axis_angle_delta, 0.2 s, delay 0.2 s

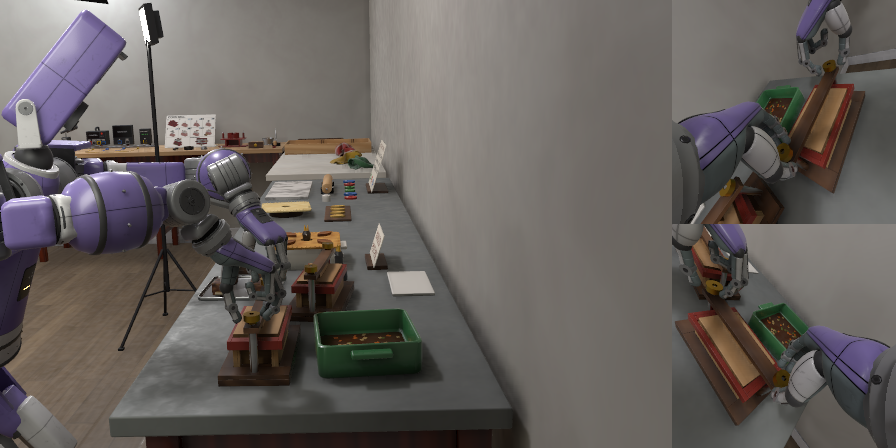R 531 -255 123, 0 -1 -100, 92 39 -1, 33, tips 15 23 124, 23 71 125, 6 71 125, -10 40 65. L 531 -49 123, -1 0 -100, -78 62 1, 31, tips 16 -25 124, 23 -69 125, 6 -71 125, -10 -40 65. Base. Camera 679 -1327 490, 0 98 -20, 100 0 -3

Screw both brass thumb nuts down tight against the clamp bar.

right position: 0.1 -0.1 0.0; rotation: 0.01 0.00 1.00 40.1; gripper: 2.3; thumb: 0.0 0.5 0.0; index: 0.1 -0.4 0.0; middle: 0.0 -0.5 0.0; ring: 0.0 0.0 0.1
left position: 0.2 0.0 0.0; rotation: 0.00 -0.01 1.00 40.3; gripper: 2.7; thumb: -0.2 -0.6 0.1; index: 0.0 -0.2 0.0; middle: 0.0 0.0 0.1; ring: 0.0 0.0 0.1
base: 0.0 0.0 0.0
